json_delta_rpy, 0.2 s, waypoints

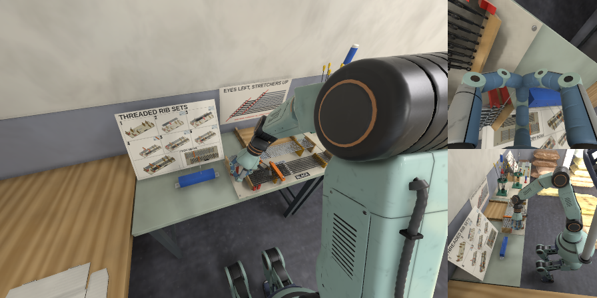R 418 20 48, -3 41 -91, 0 91 41, 0, tips 0 -7 133, 6 4 134, -6 4 134. Base. Head -18 45. Camera 86 185 586, 67 -22 -71, -31 -95 0

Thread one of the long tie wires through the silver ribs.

{"arm": {"position": {"x": 2.4, "y": 0.5, "z": -0.7}, "rotation": {"roll": -0.1, "pitch": -0.8, "yaw": -0.1}, "thumb": {"thumb_x": 0.0, "thumb_y": 4.1, "thumb_z": -2.5}, "index": {"index_x": -6.3, "index_y": -3.7, "index_z": -4.7}, "middle": {"middle_x": 5.1, "middle_y": -3.2, "middle_z": -3.6}}, "base": {"forward": -0.2, "left": -0.6, "turn_left": 0.1}, "head": {"pan": 0.1, "tilt": 0.0}}
